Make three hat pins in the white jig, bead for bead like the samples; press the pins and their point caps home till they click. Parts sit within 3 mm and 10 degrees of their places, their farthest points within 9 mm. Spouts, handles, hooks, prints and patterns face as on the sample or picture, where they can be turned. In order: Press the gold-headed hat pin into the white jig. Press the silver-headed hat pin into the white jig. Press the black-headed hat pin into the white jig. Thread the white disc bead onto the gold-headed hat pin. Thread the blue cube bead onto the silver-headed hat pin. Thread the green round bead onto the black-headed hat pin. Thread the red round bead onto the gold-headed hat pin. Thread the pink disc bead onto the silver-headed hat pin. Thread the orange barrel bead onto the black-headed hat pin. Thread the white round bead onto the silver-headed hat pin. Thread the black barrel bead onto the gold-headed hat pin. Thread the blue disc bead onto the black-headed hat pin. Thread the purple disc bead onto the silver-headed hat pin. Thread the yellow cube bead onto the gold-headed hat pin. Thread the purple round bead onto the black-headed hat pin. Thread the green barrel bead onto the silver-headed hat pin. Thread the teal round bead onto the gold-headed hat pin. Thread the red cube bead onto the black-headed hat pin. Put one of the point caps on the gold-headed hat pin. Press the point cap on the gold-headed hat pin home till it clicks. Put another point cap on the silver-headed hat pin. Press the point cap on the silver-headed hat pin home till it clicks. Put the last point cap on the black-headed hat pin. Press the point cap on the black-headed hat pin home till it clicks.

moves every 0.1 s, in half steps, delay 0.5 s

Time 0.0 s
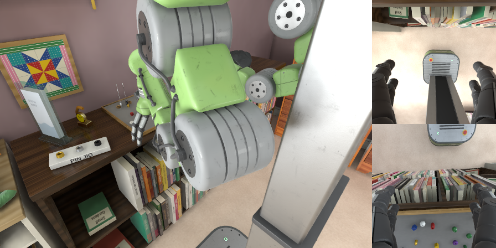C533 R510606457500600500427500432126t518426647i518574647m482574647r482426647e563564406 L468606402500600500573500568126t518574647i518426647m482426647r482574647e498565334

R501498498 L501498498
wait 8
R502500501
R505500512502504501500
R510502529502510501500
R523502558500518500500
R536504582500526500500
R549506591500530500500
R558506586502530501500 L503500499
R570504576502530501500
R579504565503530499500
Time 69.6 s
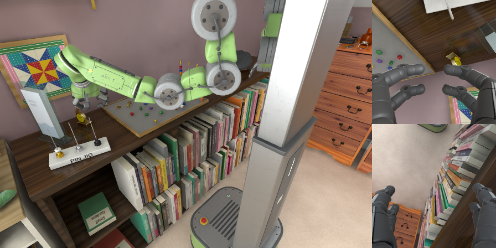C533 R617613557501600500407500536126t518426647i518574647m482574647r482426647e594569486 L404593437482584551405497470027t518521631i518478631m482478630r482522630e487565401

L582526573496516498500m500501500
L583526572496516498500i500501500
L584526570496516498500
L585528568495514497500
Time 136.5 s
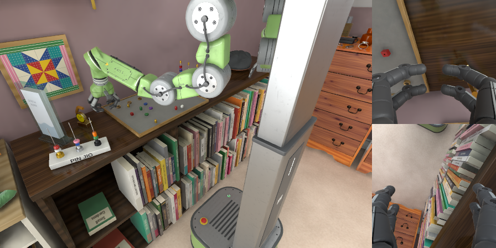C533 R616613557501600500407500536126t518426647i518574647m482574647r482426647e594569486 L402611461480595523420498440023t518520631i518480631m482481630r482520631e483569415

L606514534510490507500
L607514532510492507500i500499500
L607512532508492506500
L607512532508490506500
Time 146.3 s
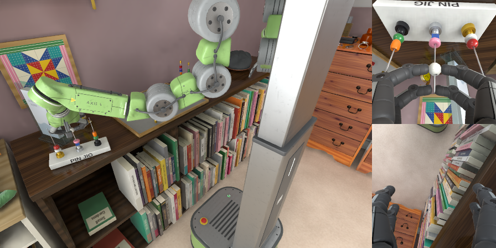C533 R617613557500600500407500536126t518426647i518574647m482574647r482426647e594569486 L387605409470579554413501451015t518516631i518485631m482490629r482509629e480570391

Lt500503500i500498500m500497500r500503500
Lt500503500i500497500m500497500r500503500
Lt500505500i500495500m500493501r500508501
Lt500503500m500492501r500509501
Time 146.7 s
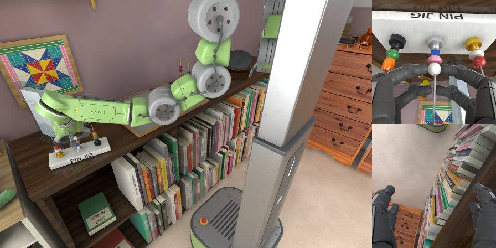C533 R616613557500600500407500536126t518426647i518574647m482574647r482426647e594569486 L387613409470579554413501450016t518516631i518484631m482490629r482509629e481574392

hold
Lt500499500i500499500m500496501r500504501
Lr500502501
hold
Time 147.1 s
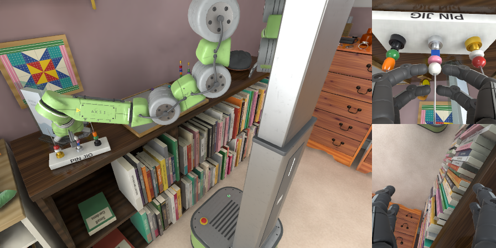C533 R617613557500600500407500536126t518426647i518574647m482574647r482426647e594569486 L388613409470579554413500450022t518520631i518482631m482487629r482512629e481574392

hold
hold
L501476498
L501448498
L503416499
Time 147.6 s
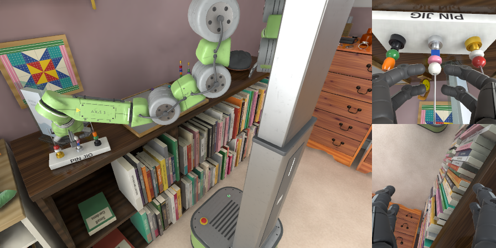C533 R617613557500600500407500536126t518426647i518574647m482574647r482426647e594569486 L388613409470579554413500450026t518521631i518479631m482479631r482520630e481574392

L506400505
L516406530498500499500
L529430559496500498500
L542470583496502498500
L547502594495502497500
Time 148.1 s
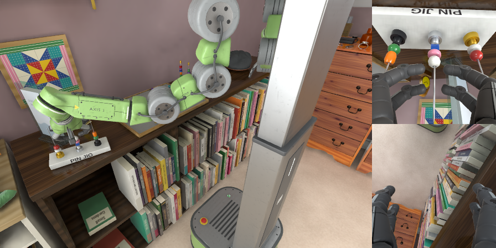C533 R616613557501600500407500536126t518426647i518574647m482574647r482426647e594569486 L387606409470579554413500450026t518521631i518479631m482479631r482520631e480571392

L549522600495500496500
L549524600497500496500
L549526600497502496500
L549526600495502497500i500501500
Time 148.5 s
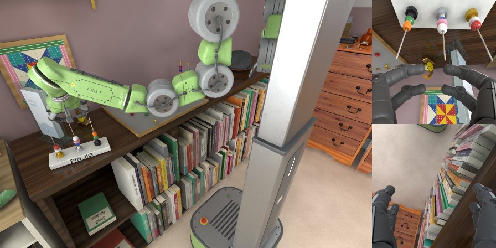C533 R616613557501600500407500536126t518426647i518574647m482574647r482426647e594569486 L391590417470580552413500450026t518521631i518479631m482479631r482520631e483567396

L549526600495500497500
L547524599497500496500
L547524599497500496500
L548526597495502496500
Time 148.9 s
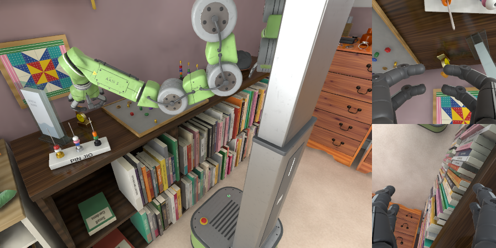C533 R617613558501600500407500536126t518426647i518574647m482574647r482426647e594569486 L400593435471582549413500450026t518521631i518479631m482479631r482520631e490570401

L550526598495502497500
L547524599496500498500
L547526599497500496500
L548524597497500496500
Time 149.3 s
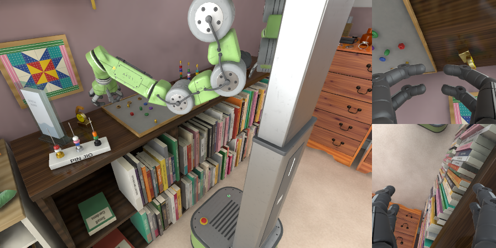C533 R617613557500600500407500536126t518426647i518574647m482574647r482426647e594569486 L411599458473585546413500450025t518521631i518479631m482479631r482520631e497574408

L548524597495500497500
L547524599495500497500t500499500
L549524600497500496500
L550526598497502496500
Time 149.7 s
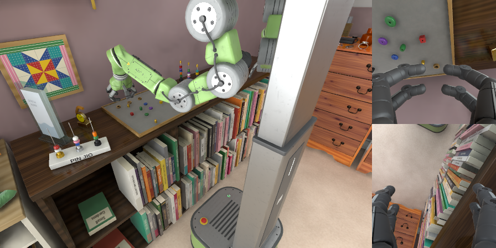C533 R617613557500600500407500536126t518426647i518574647m482574647r482426647e594569486 L421605479475587543413500450025t518521631i518480631m482479631r482520631e499574413

L548526597496502498500
L547524599496500498500
L547524599497500496500
L546522596495500496500
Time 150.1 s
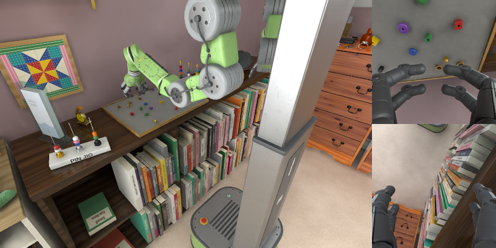C533 R617613558500600500407500536126t518426647i518574647m482574647r482426647e594569486 L431611499477589539413499450025t518521631i518480631m482479631r482520631e498573422

L545522591
L542520583496500498500
L532516562
L519508543499500497500
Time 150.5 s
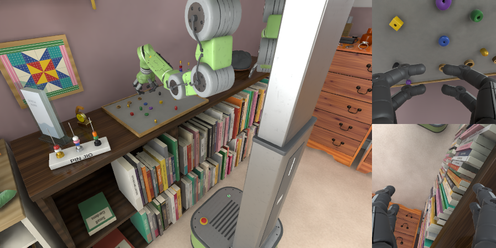C533 R617614558500600500407500536126t518426647i518574647m482574647r482426647e594569486 L440616517479591536413499450024t518520631i518480631m482479631r482520631e497572431

L509504518
L503498504
hold
hold
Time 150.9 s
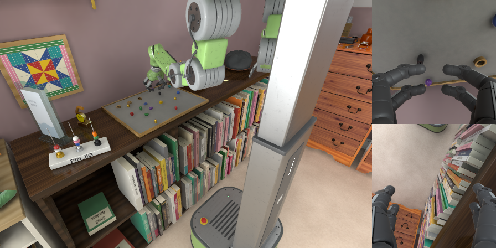C533 R617614558500600500407500536126t518426647i518574647m482574647r482426647e594569486 L449621536481592533413499450024t518520631i518480631m482479631r482520631e496566446

hold
hold
L497500496
hold
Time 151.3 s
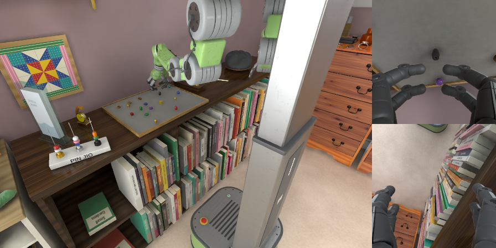C533 R617614558500600500407500536126t518426647i518574647m482574647r482426647e594569486 L452622543482593532413500450024t518520631i518480631m482479631r482520631e495563451

hold
hold
L501514494
L502532492
L502540492
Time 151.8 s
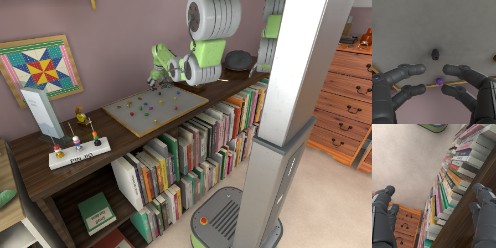C533 R617614558500600500407500536126t518426647i518574647m482574647r482426647e594569486 L452622542482593532413500450024t518520631i518480631m482479631r482520631e495563451

L500532496
L499518497
L499506497
hold
Lt500497500i500503500m500503500r500497500
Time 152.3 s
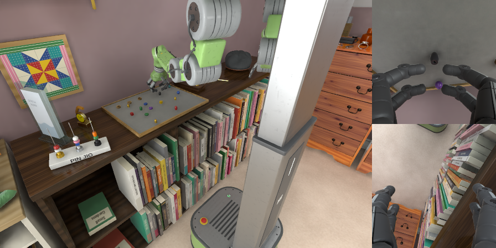C533 R617614558500600500407500536126t518426647i518574647m482574647r482426647e594569486 L452626542482593532413500450024t518520631i518480631m482479631r482520631e495565451

Lt500495500i500505500m500505500r500495500
Li500505500
Lt500497500i500505500m500505500r500495500
Lt500497500i500505500m500505500r500495500
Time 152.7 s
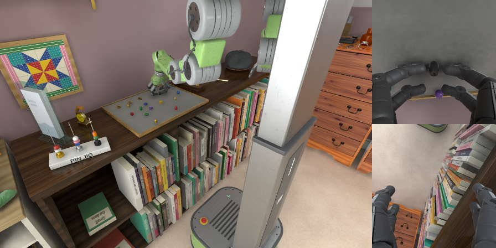C533 R617614558500600500407500536126t518426647i518574647m482574647r482426647e594569486 L452630542482593532413500450024t518520631i518480631m482479631r482520631e495566451

Li500505500m500505500r500495500
Lt500497500i500502500m500505500r500495500
Lt500500499i500503498m500502499r500498499
Lt500498497i500506496m500504497r500497497
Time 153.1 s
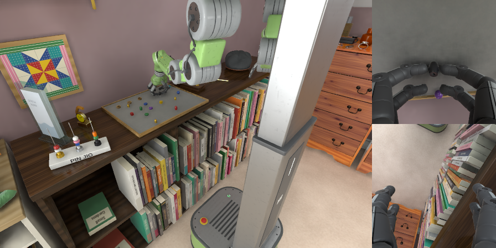C533 R617614558500600500407500536126t518426647i518574647m482574647r482426647e594569486 L452630542482593532413500450015t518515631i518484631m482484631r482516631e495566451

Li500507496r500497497
Lt500495498i500508497m500505498r500495498
Li500507498m500503499
Li500506498
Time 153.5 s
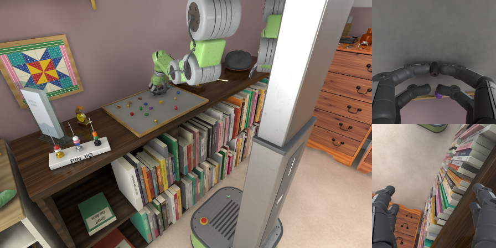C533 R617614558500600500407500536126t518426647i518574647m482574647r482426647e594569486 L452630542482593532413500450011t518514631i518487632m482489631r482511631e495566451

hold
Li500507496
L500496496
L495480487
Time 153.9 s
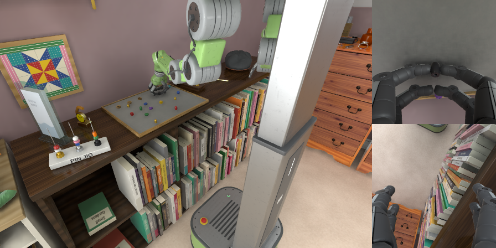C533 R617614558500600500407500536126t518426647i518574647m482574647r482426647e594569486 L452630542482593532413500450010t518514630i518489630m482492628r482508628e495566451

L488464474
L475456455e498512468
L465460434
L455464415
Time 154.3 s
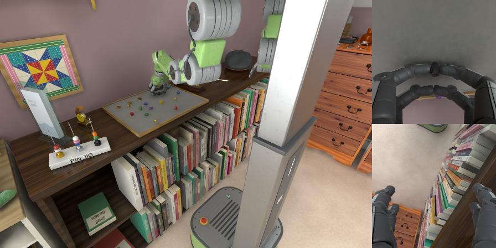C533 R617614558500600500407500536126t518426647i518574647m482574647r482426647e594569486 L452630542482593532413500450009t518514631i518488631m482493628r482506628e495566451

L449468408
L447472403
L446474400
L445476399
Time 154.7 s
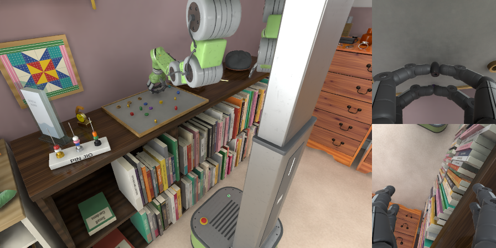C533 R617614558500600500407500536126t518426647i518574647m482574647r482426647e594569486 L450625537481593533413500450009t518514631i518489631m482493628r482506628e495567447

L445474399
L445474399
L445474399
L445474399
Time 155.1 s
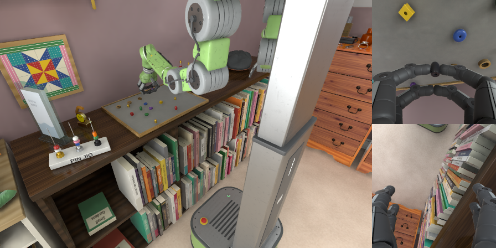C533 R617613557500600500407500536126t518426647i518574647m482574647r482426647e594569486 L440618520482593533413500450009t518514631i518489631m482493628r482506628e494570435

L445474399
L446474400
L446474400
L446474400
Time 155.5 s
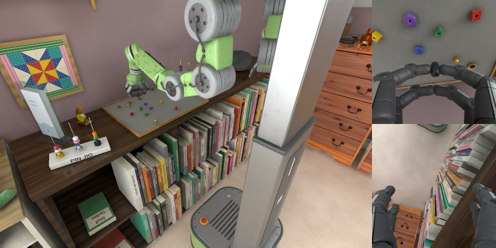C533 R617614558500600500407500536126t518426647i518574647m482574647r482426647e594569486 L427612497482593533413500450009t518514631i518489631m482493628r482506628e493571423

L445474402
L445474402
L446474400
L446474400
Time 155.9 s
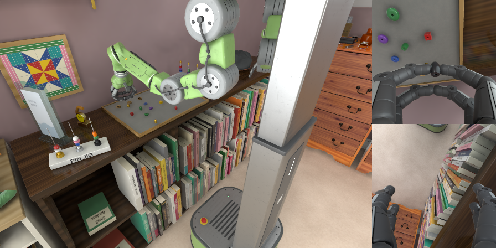C533 R617613557500600500407500536126t518426647i518574647m482574647r482426647e594569486 L417608479482593533413500451009t518514631i518489631m482493628r482506628e491570418

L446474400
L446472400
L446474400
L446472400
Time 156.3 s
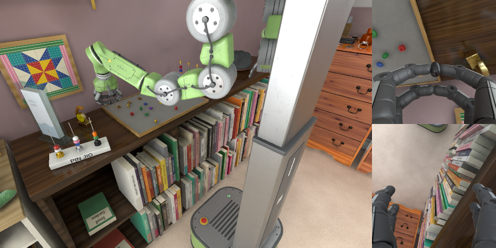C533 R617613557500600500407500536126t518426647i518574647m482574647r482426647e594569486 L405602459482593533413500451009t518514631i518489631m482493628r482506628e486568412

L447474403
L448474401499500502500
L449474404
L450478407t500495497i500506497
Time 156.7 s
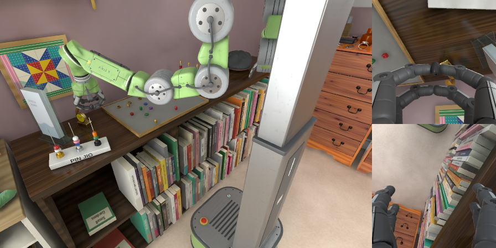C533 R617613557500600500407500536126t518426647i518574647m482574647r482426647e594569486 L393597437482593533413501451009t518514631i518489631m482493628r482506628e475562405

L455486415
L466498437
L480508459
Re500498500 L494508481e490508493
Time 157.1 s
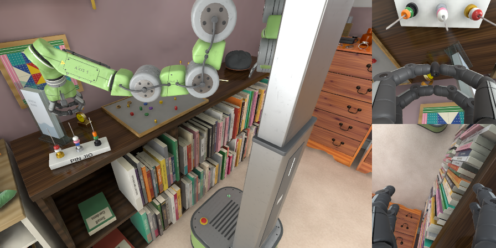C533 R617613557500600500407500536126t518426647i518574647m482574647r482426647e594569486 L382592419482593533413501451009t518514631i518489631m482493628r482506628e468557399

hold
hold
hold
hold
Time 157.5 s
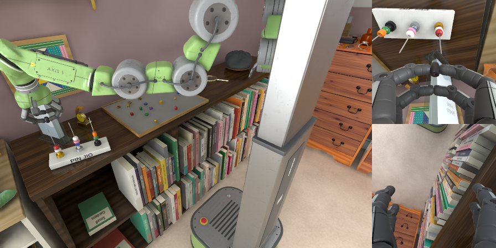C533 R616613557500600500407500536126t518426647i518574647m482574647r482426647e594569486 L372590401482593533413501451009t518514631i518488631m482493628r482506628e458550391

hold
L504498502
hold
L504498502
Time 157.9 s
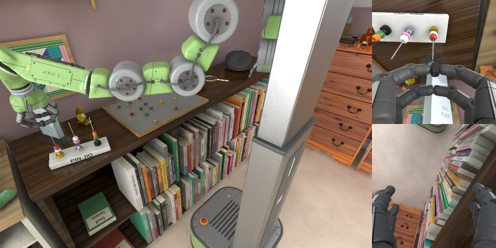C533 R616613557500600500407500536126t518426647i518574647m482574647r482426647e594569486 L372591400482593533413500451009t518514631i518488631m482493628r482506628e457551391

hold
hold
L504508500
L504516500
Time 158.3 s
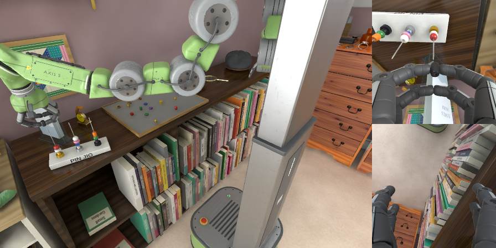C533 R616613557500600500407500536126t518426647i518574647m482574647r482426647e594569486 L372591400481593533413500451009t518514631i518488631m482493628r482506628e458552391

L504522500
L504522500
L504534500
L503548499
L503566499
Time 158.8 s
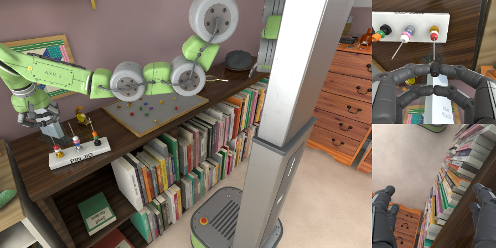C533 R616613557500600500407500536126t518426647i518574647m482574647r482426647e594569486 L372592400481593533413500451009t518514631i518488631m482493628r482506628e458552391

L503570499
L503560499
L503542499t500497498i500505498r500499500
L502520501t500499499i500502499m500501500
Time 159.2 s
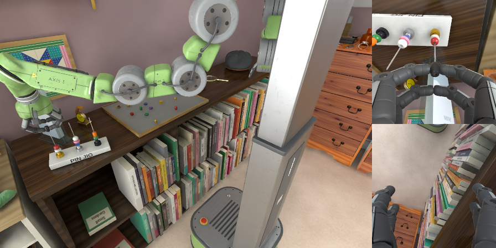C533 R617613557500600500407500536126t518426647i518574647m482574647r482426647e594569486 L372600400482593533413500451009t518514631i518488631m482493628r482506628e459556391

Lt500501500i500499500m500499500r500501500
Lt500501500m500498500
Lt500502500i500498500m500498500r500502500
Lt500502500i500498500m500497500r500503500
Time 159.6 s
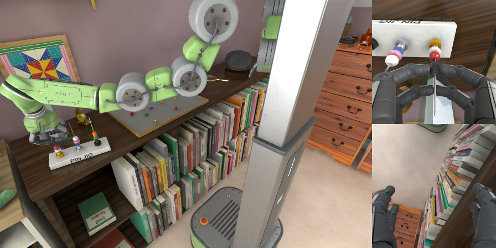C533 R616613557500600500407500536126t518426647i518574647m482574647r482426647e594569486 L372612400482593533413500451009t518514631i518488631m482493628r482506628e460561391

Lt500505499i500494499m500493500r500508500
Lt500503499i500495499m500492501r500509501
Lt500501500m500493502r500508502
L503498499i500499500
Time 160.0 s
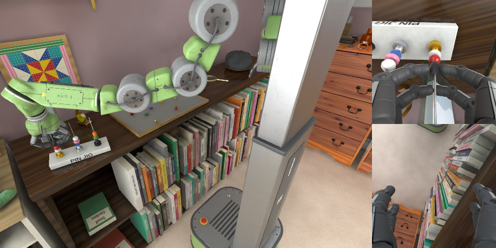C533 R616613557500600500407500536126t518426647i518574647m482574647r482426647e594569486 L372613400481593533413500451012t518515631i518487631m482492628r482507628e460562391

hold
hold
L503474499m500499500
L503446499
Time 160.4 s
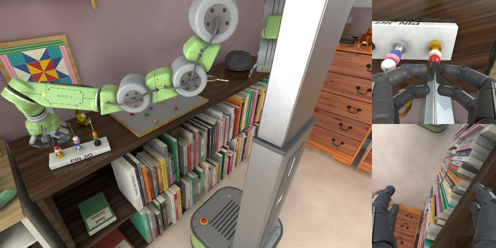C533 R616613557500600500407500536126t518426647i518574647m482574647r482426647e594569486 L372613400481593533413500451021t518519630i518482630m482485629r482515629e460562391

L502414501
L507400508r500501500
L520406532
L537434560t500501500i500499500m500499500
L548476584r500501500
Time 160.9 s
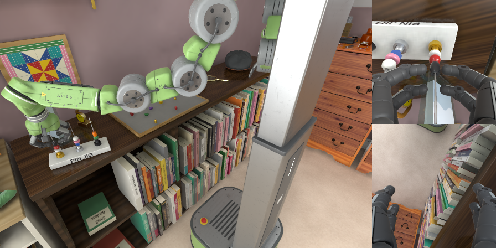C533 R616613557501600500407500536126t518426647i518574647m482574647r482426647e594569486 L372612400481593533413500451021t518518631i518481630m482482630r482518630e460561391

L555508596
L558528600499500497500m500499500
L557530597t500501500i500499500r500501500
L557532597
